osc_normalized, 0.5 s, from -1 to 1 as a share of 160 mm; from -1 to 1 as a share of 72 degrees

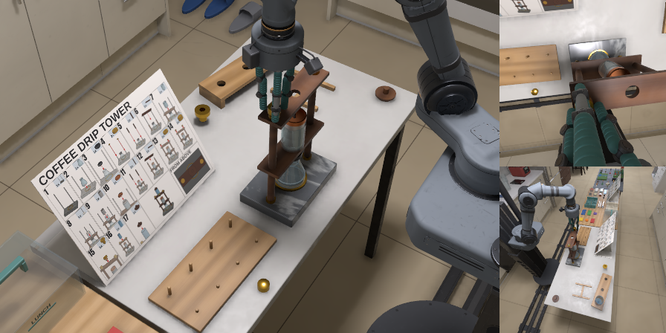R 489 129 337, 0 1 -100, 60 -80 0, 35. Base. Camera -72 1065 1369, 37 -56 -74, -83 -55 0

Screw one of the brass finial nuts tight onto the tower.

[-0.002, 0.000, 0.001, -0.001, -0.002, 0.777, 0.45, 0.000, 0.000, 0.000]
